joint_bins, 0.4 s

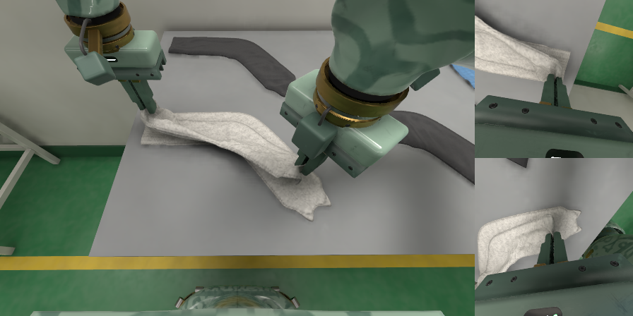R joints 109 30 -66 134 -128 136 107, 394 -103 215, -1 1 -100, -80 -60 1, 4. L joints 132 42 -98 113 140 -108 104, 521 167 208, -1 0 -100, 1 100 0, 3. Torso joints 99. Base. Head 0 60. Camera 257 0 471, 50 0 -87, 0 -100 0

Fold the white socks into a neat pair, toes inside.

141 128 132 117 137 133 118 4 140 121 129 118 145 120 129 0 128 128 128 128 128 128
